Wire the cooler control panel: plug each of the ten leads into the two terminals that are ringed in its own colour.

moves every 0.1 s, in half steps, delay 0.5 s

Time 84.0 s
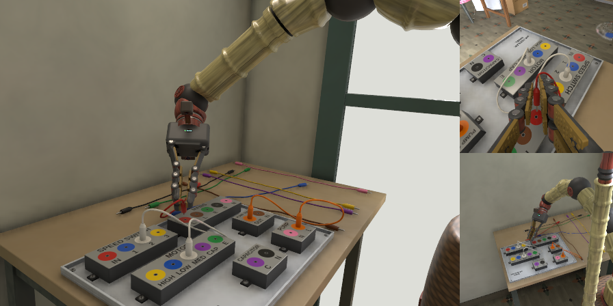C512 R481555402505561421400500494009e556455415

R504516509
R505520507
R503516504
R503508499
hold
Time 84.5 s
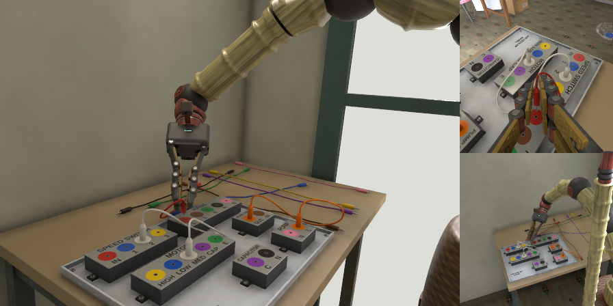C512 R481555402504561421400500494009e556455415

hold
hold
R502500505504500500500
R500500509508500502500
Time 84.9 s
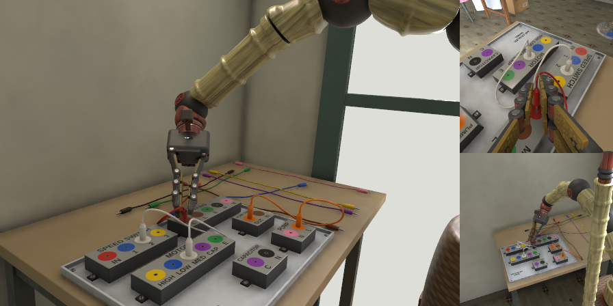C512 R481560403505561421400500494009e555458417

R500498513517500502500
R501496516523500503500
R500496513528500503500
R502498510532500503500
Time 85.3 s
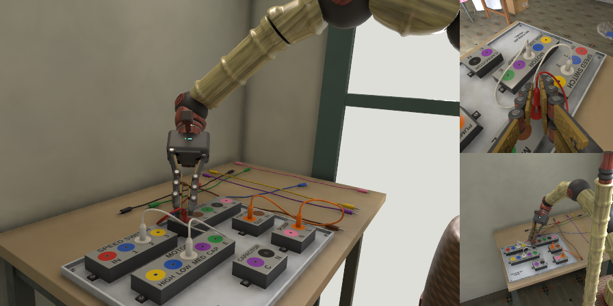C512 R481560403505561421400500494009e554458417

R502498510532500503500
R502500510532500503500
R502500510532500503500
R501500507530500502500
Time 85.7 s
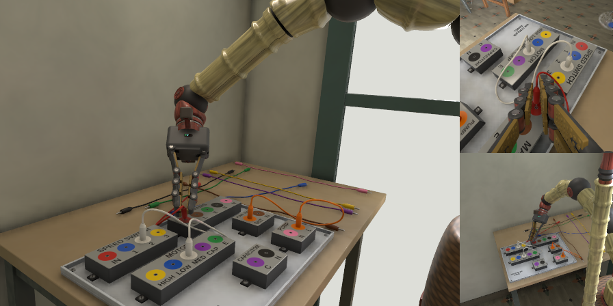C512 R481559405505568427400501494010e556454415

R500500504519500503500
R500496504510500503500
R500496504
hold
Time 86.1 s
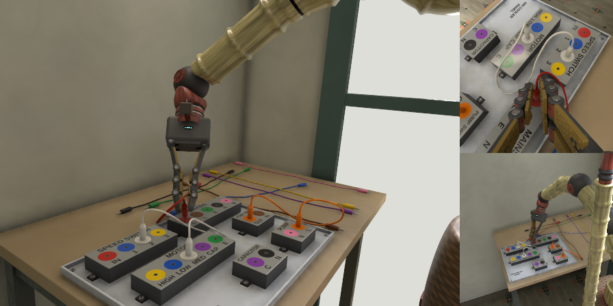C512 R481559406503582444400500495010e559446408

hold
hold
R500498500504500505500
R501500498506500505500
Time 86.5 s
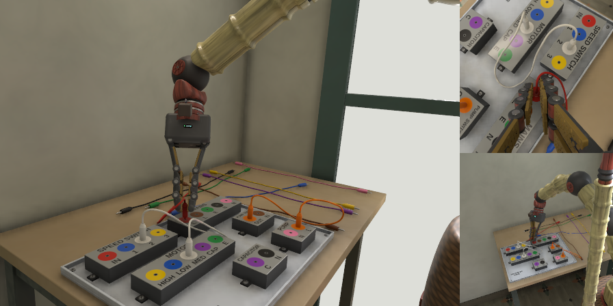C512 R481559407503589455400501495009e561442404

R502504496
R504510497
R504514497501500503500
R504516497
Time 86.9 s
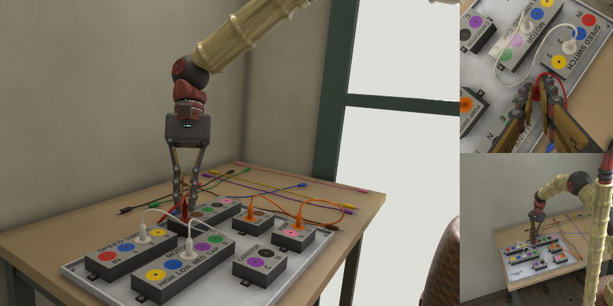C512 R481559407503590456400501495009e561441404

hold
R502508496
hold
hold
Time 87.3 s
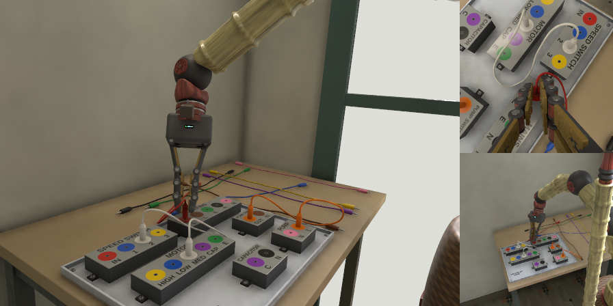C512 R481560407501591458400499495010e562440403

R502512496
R502514496
hold
R502512496
R501504498
R500496500
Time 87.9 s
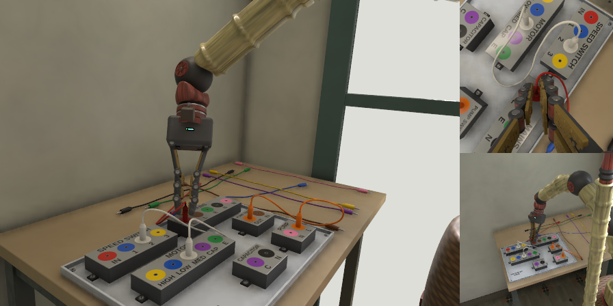C512 R481561407501591458400498495009e562441403

hold
R500494500
hold
hold
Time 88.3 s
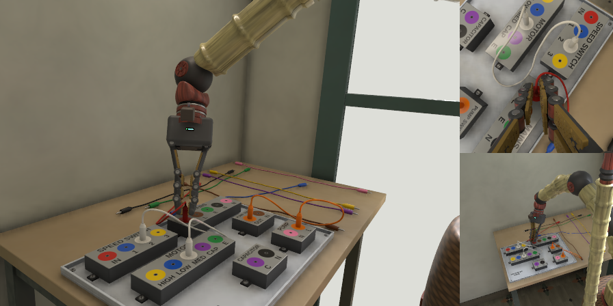C512 R481561407501591458400498495009e562441403

R500494500501500503512
hold
hold
hold
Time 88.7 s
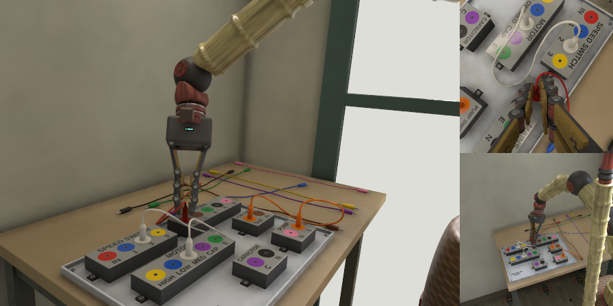C512 R481561407501591458400499495010e562441403

hold
hold
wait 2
R503494508
R501492525
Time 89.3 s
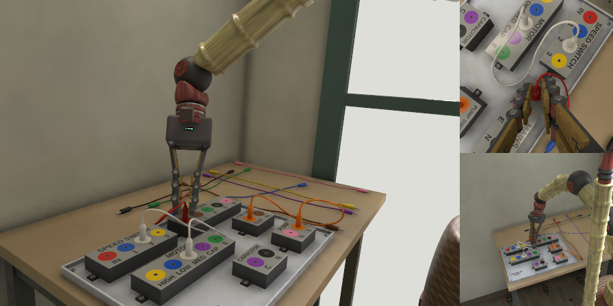C512 R481561407501591458400498495018e562440402

R501492528
R503494515
R504496502
hold
hold
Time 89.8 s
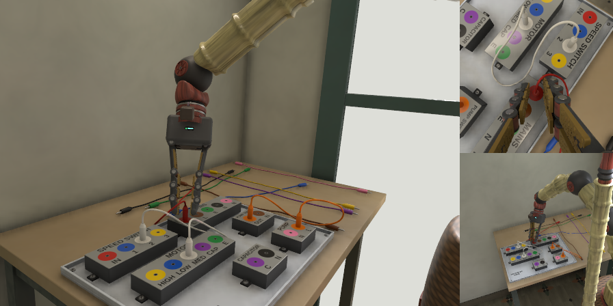C512 R481561407500591458400498495022e563440403

hold
R502464519
R499428536504500500500
R499400540524502501500
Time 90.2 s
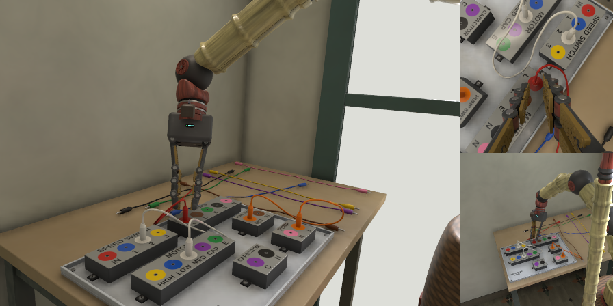C512 R481560411500591458400498495022e563441404

R504396540545506501500
R502410562551510502500
R499438592545512501500
R499470614530514498500
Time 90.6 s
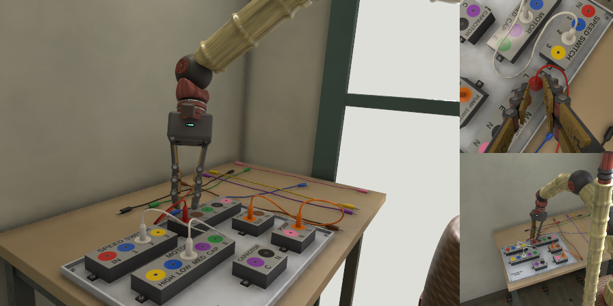C512 R481558412501591458400498495022e563440405

R500488622520514497500
R500496622515514497500
R502500618513514498500
R502514614512512499500
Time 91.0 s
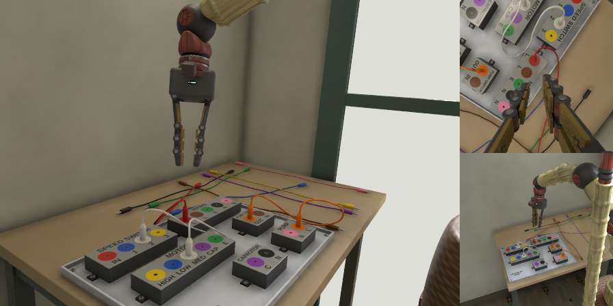C512 R480537423498599484400498499022e572428398

R505532608512512499500
R505558595513512498500
R502580578513510498500
R501592555510506498500
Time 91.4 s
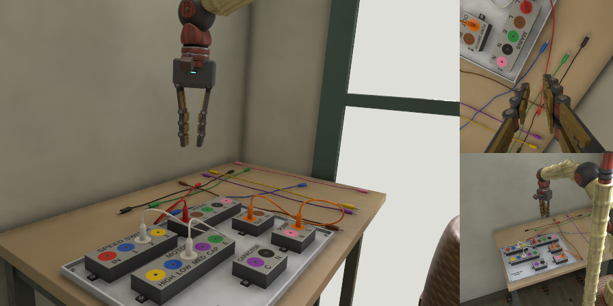C512 R480534449500600501400500509022e570431404

R502590535509504500500
R503572520
R503552511504500500500
R502526505
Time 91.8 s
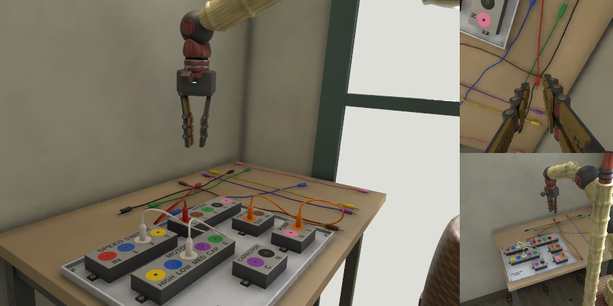C512 R480541472502600508402500519022e565440415

R504508500502500501500
hold
R503496499
R504500497
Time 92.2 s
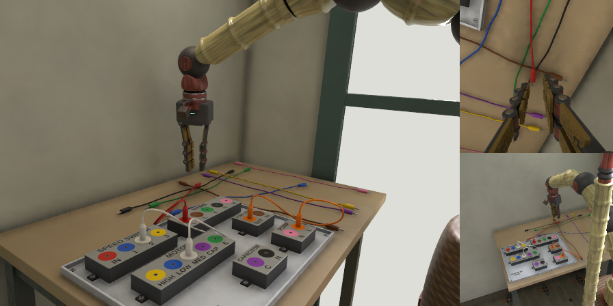C512 R480560481504599513402501522022e560450420

R504508493492504503500
R506514485484508505500
R507520483481508506500
R506520485482508504500
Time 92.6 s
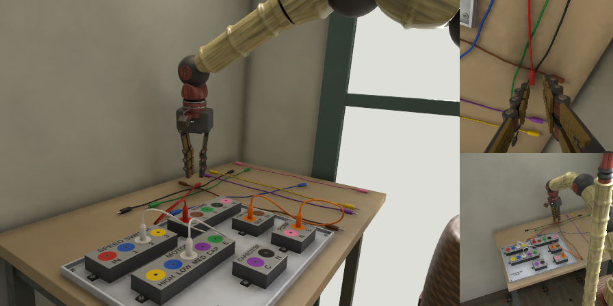C512 R480564482504599515403500522022e560452420

R506522489487506502500
R505522496
R504514497
R504504497
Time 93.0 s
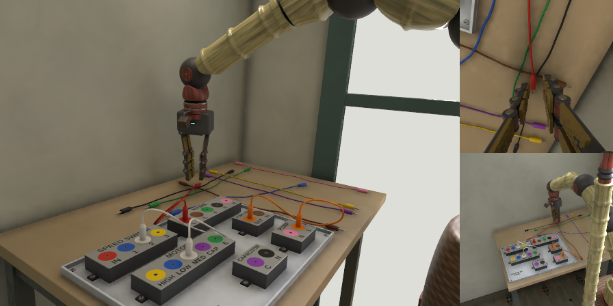C512 R480566480502600509403500525022e560453422

R504504497499500502490
R504504497499500502490
R504504497500500500490
hold
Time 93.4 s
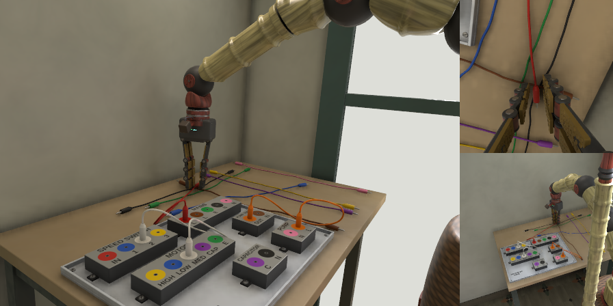C512 R481571478501600500404500529021e559456425

hold
hold
R505502498500500500492
R505500498500500500494
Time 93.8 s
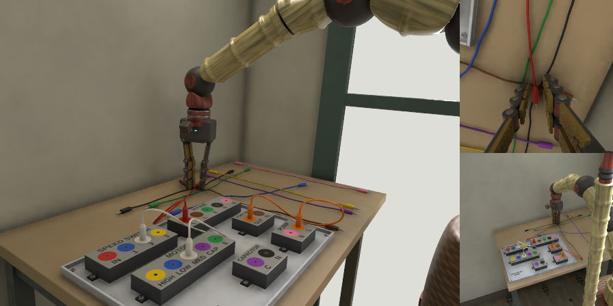C512 R481571478500600500404500529021e560456425

R505502498500500500495
R503500499500500500495
hold
hold
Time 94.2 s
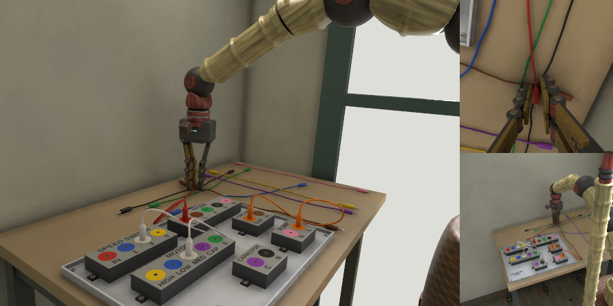C512 R480572478500600500404500529011e559456425

hold
hold
hold
hold
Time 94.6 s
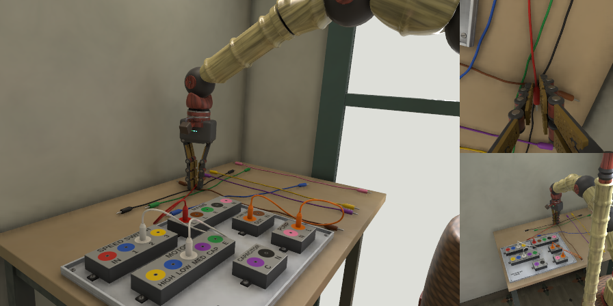C512 R480572478500600500404500529009e560456425

R504460493498488499500
R501418485495476502500
R498384478492466503500
R500378470488458501500
R493390461485448499500
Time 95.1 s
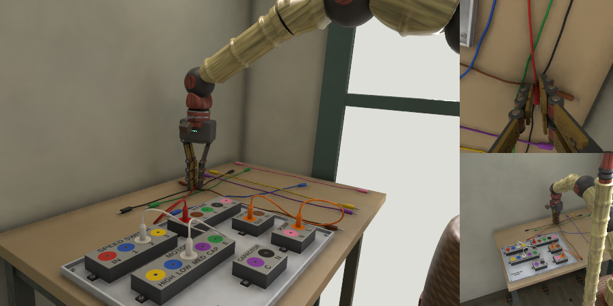C512 R480572478500600500404500529009e559456425

R488412449483440498500
R487438442484434496500
R488454437485434494500
R495470427484434492500
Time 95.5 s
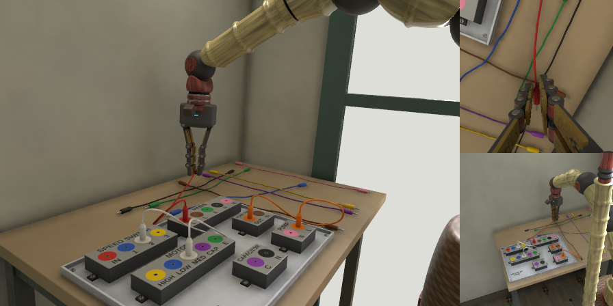C512 R480558475499600497401499514009e563449422

R502482422485434490500
R503488420485434490500
R499492420488434489500
R495496423489434486500
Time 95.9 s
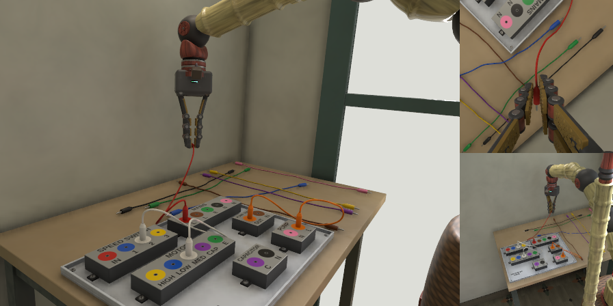C512 R478538465504599486404500471009e562445419

R489496426492436485500
R480498434494436486500
R474498437495436484500
R466496444498436483500
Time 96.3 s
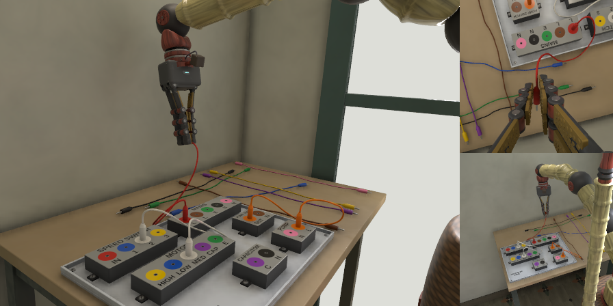C512 R476534448519596482430500429009e556448414

R460498448499434484500
R461498444501434485500
R471498438505436487500
R479496433507436486500
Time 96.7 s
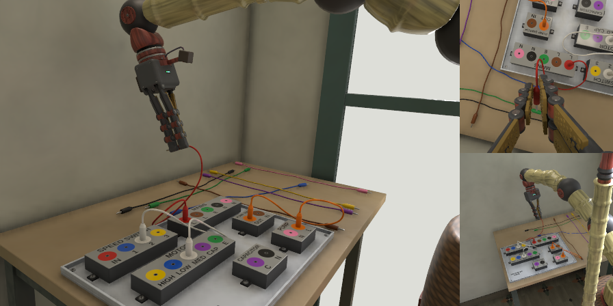C512 R473534432537593490473500404009e547455404

R485494429507434486500
R486498427508434488500
R485498429512436490500
R486500432511438492500
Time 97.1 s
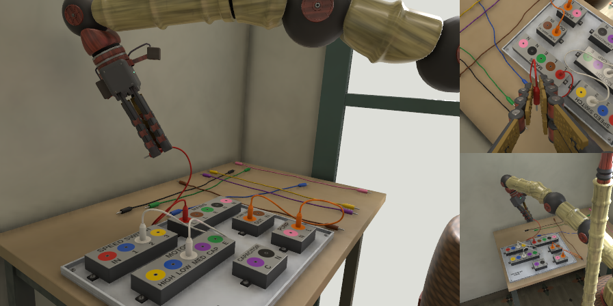C512 R464534420548587510522499403009e534471392

R487506434511438492500
R488512440512440495500
R489518443513442498500
R492524446513444498500
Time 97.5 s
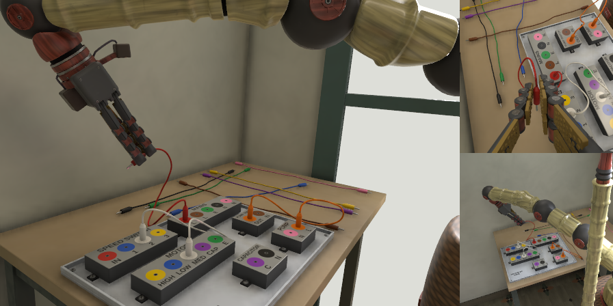C512 R458534404545580539566499425009e533470375

R494532450512446499500
R498546456511450501500
R501554464511452501500
R504556475508460502500
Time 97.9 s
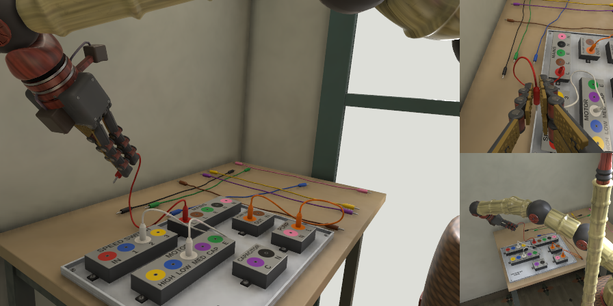C512 R454536390526573563593499463009e539461359

R505548482505470503500
R505526491502484501500
hold
hold
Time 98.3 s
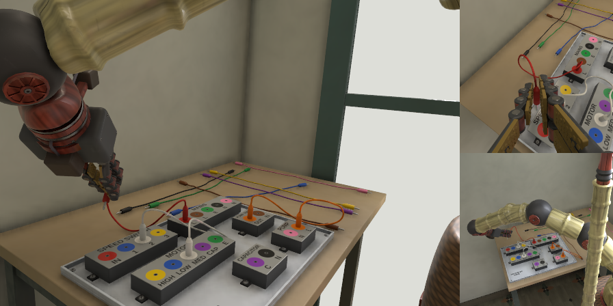C512 R452544379498566575600500503009e547453349

hold
hold
hold
hold
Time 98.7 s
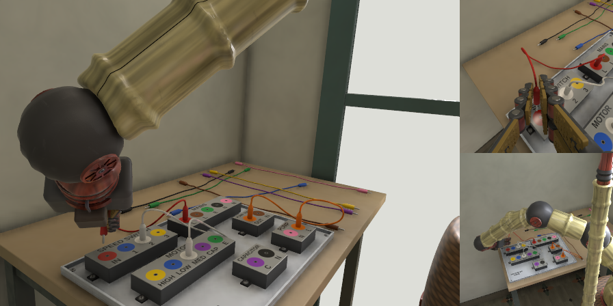C512 R452555374480561576596500526009e550452346

R504494500
hold
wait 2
R507506499
R511516497
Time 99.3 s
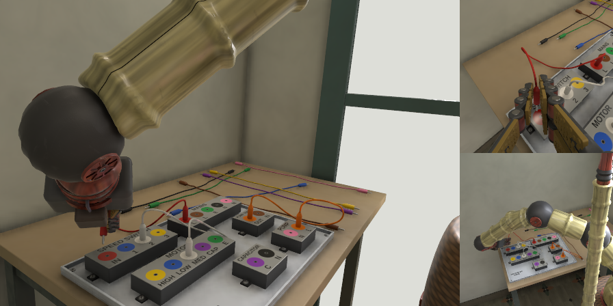C512 R452555374480562576597500526009e550452346

R511518497
R508512497
R507510499
R505510498
R504506500
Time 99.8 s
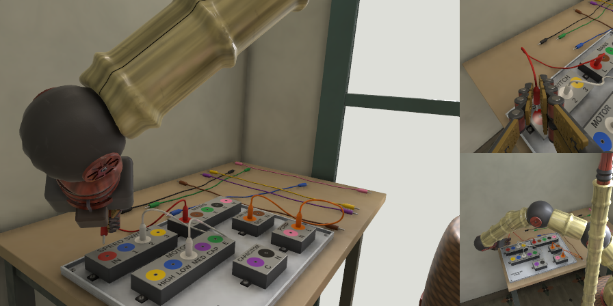C512 R453555374480562576597500526009e550452346

hold
hold
R504500497498500499500
R504498493494500499500
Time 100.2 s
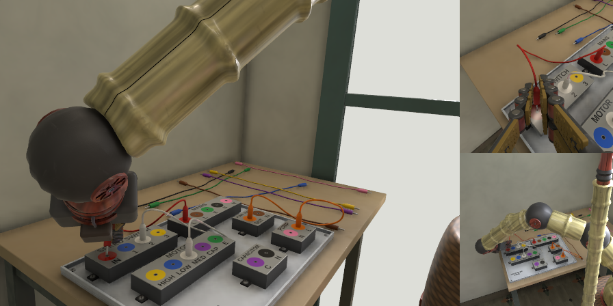C512 R454559373480562576597500526009e550453345

R506496489486500497500
R507494486478500495500
R507494486472500492500
R506496488471500492500
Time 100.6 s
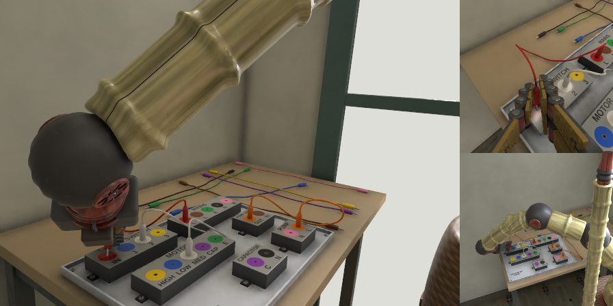C512 R454560373480562576597500526009e549454345

R506498489470500493500
R506498489470500493500
R506500489468500492500
R505500491471500492500
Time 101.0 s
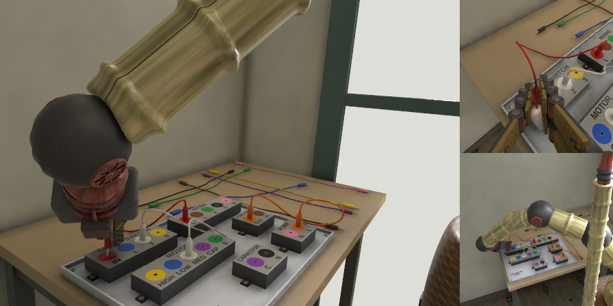C512 R454560373481569570597500526010e551451347

R505500494482500495500
hold
R505500496497500501500
R505500496
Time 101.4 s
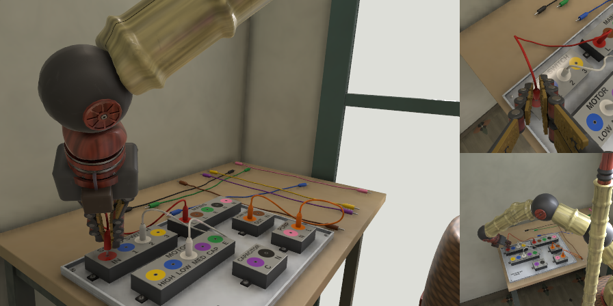C512 R455559371486583554597500526010e552446353

hold
hold
R503500499
R501500503498500499500
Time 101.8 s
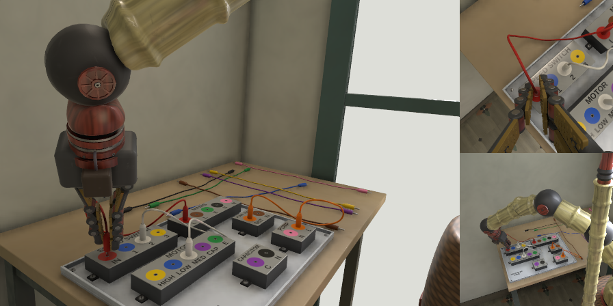C512 R455559370489589543597500526010e553444356

R501504503
R503510504
R503514504
R503514504
R504516505
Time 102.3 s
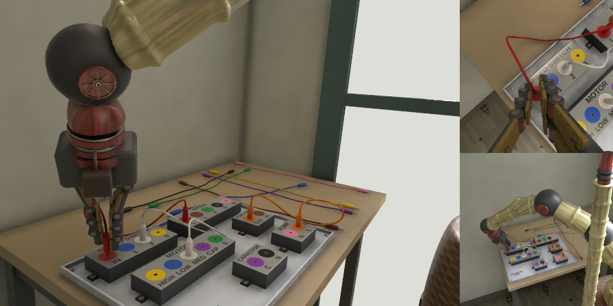C512 R455559370489590543597500526010e553444356

hold
hold
R504504502
R502498501501500498510
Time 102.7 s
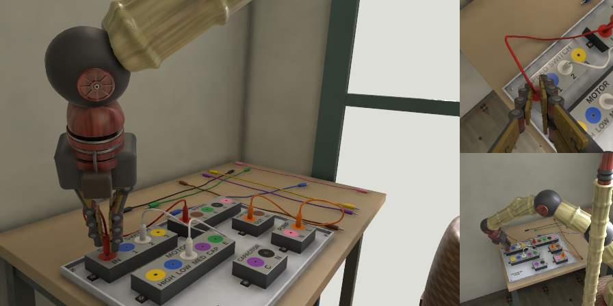C512 R455560370489590542597500526010e552444357

R502496501500500500508
hold
hold
hold
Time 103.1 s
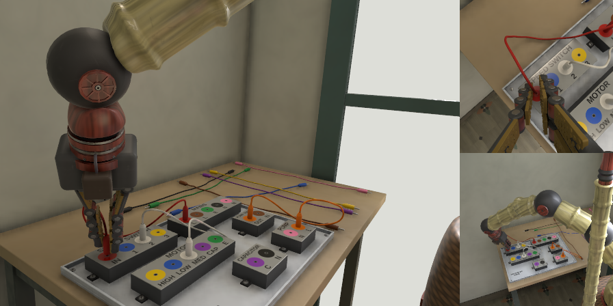C512 R455560370489590542597500526010e552444357

hold
hold
hold
R504492497494500499500
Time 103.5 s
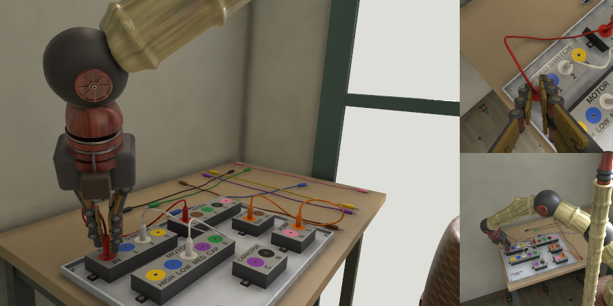C512 R455560370490590542597499526010e552444357

R503490495488500496500
R503488495488500496500
R503490495488500498500
R503490495488500498500
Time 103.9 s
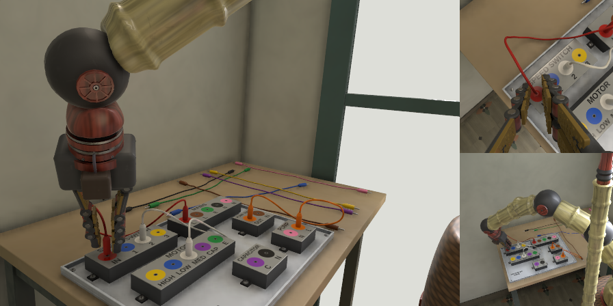C512 R455560370489590542597500526018e552444357

R503490495489500499500
R502492496494500499500
hold
hold
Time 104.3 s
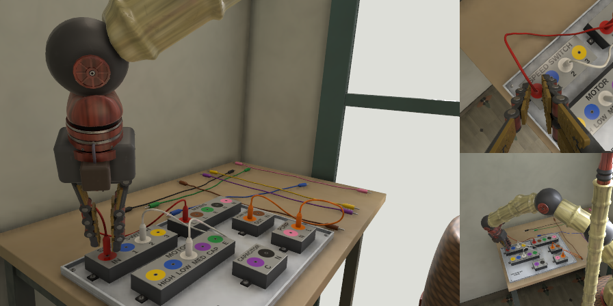C512 R455559369491593536597499526018e552443358

R504498500500500500482
hold
hold
hold
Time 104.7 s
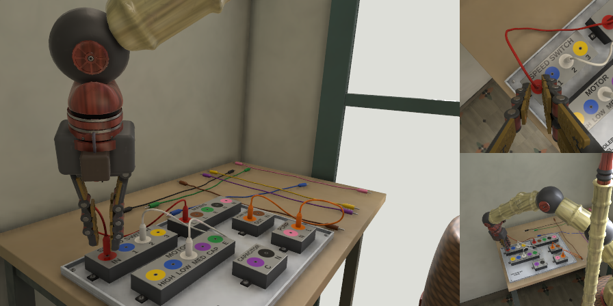C512 R455558368492595530597500526018e553442360

hold
hold
hold
hold
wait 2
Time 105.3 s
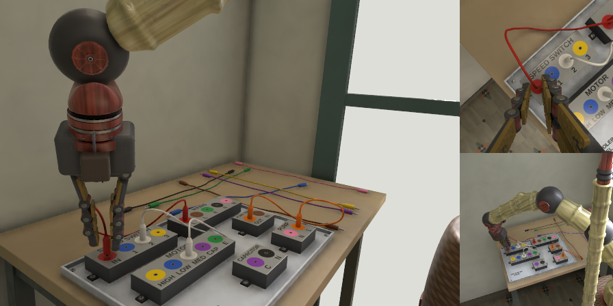C512 R455558368492595530597500526018e553442360

hold
hold
hold
hold
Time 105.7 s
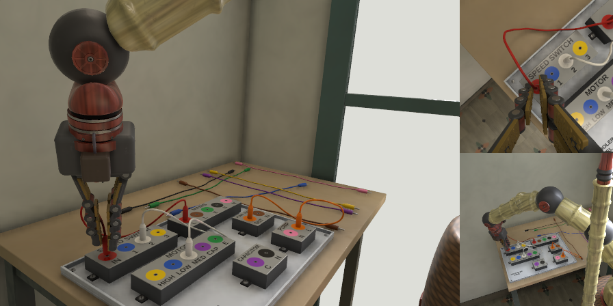C512 R455558368492595530597500526009e553442360

R504500500
R504506502
R505512503
R507516504
R507520504
R508522502
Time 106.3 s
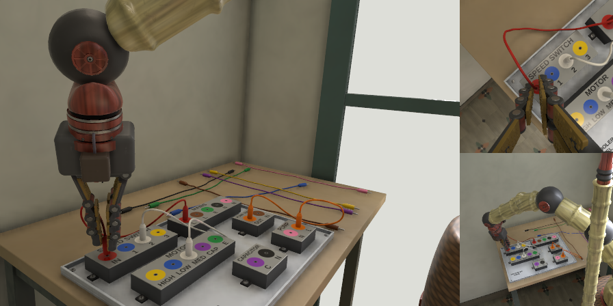C512 R455558368492595530597500526008e553442360

R508524502
R507524504
R507524504
hold
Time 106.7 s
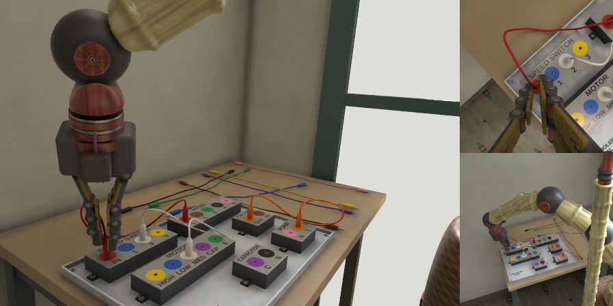C512 R455558368491595530597501526008e553442360

hold
R504506502
R502496501
R502494501
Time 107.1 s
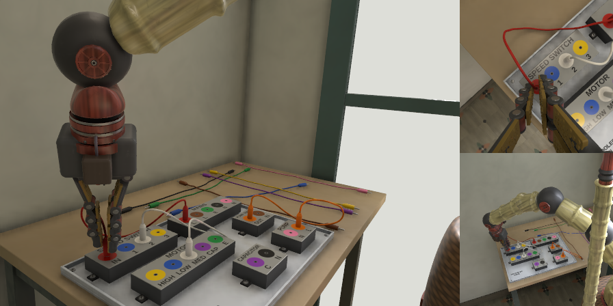C512 R455559368491595530597501526008e552443360

hold
R502494501
hold
R502494501502500501514
hold
